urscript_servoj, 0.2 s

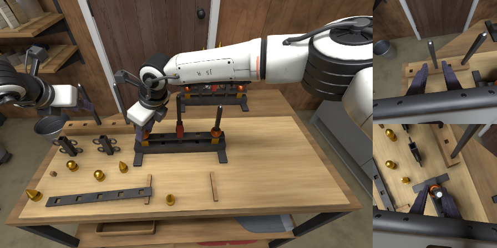R joints 99 0 -110 72 -78 54 10, 528 115 104, 17 29 -94, 86 -51 0, 34. L joints 100 63 -106 110 -121 56 58, 594 307 169, 64 -1 -77, -1 -100 0, 38. Torso joints 360. Base. Head -3 46. Camera 151 -4 531, 69 -4 -72, -5 -100 0
servoj([1.7244, 0.0000, -1.9246, 1.2519, -1.3651, 0.9480, 0.1758]) # right
rq_move(187) # right
servoj([1.7532, 1.0978, -1.8529, 1.9139, -2.1147, 0.9816, 1.0055]) # left
rq_move(179) # left
set_torso([0.360])
set_base([0.000, 0.000, 0.0000])
set_head([-0.0529, 0.8013])

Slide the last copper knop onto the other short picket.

servoj([1.7243, -0.0003, -1.9237, 1.2494, -1.3637, 0.9492, 0.1734]) # right
rq_move(255) # right
servoj([1.7124, 1.0586, -1.8570, 1.8531, -2.1379, 0.9445, 1.0140]) # left
set_base([0.000, 0.000, 0.0002])
set_head([-0.0501, 0.8008])
